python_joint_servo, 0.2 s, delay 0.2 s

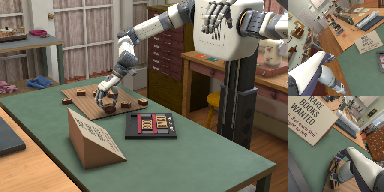R joints 56 41 -75 101 28 -75 75, 587 -178 69, 0 0 -100, 98 -19 0, 40, tips 15 19 125, 23 73 125, 6 74 125, -10 41 59, -22 40 53. L joints 115 70 -72 108 88 -98 37, 478 346 500, 0 0 -100, -100 0 0, 96, tips 15 12 123, 21 -106 124, 4 -106 125, -13 -107 122, -28 -104 102. Torso joints 799. Base. Camera 1408 1172 744, -56 -74 -37, -80 60 1
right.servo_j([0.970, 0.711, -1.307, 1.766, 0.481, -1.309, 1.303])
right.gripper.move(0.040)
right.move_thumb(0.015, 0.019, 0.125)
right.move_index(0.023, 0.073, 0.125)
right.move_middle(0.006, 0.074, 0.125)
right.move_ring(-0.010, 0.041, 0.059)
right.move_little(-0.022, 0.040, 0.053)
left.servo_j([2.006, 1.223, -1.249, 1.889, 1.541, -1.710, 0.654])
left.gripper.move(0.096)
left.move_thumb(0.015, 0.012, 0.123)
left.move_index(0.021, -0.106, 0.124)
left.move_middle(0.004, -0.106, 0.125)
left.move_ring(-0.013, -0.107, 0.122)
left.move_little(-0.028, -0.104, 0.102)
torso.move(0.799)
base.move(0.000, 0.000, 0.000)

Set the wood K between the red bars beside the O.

right.servo_j([1.024, 0.800, -1.389, 1.813, 0.686, -0.968, 0.833])
right.gripper.move(0.025)
right.move_thumb(0.015, 0.026, 0.124)
right.move_index(0.023, 0.070, 0.125)
right.move_middle(0.006, 0.070, 0.125)
left.servo_j([2.005, 1.223, -1.250, 1.889, 1.541, -1.709, 0.654])
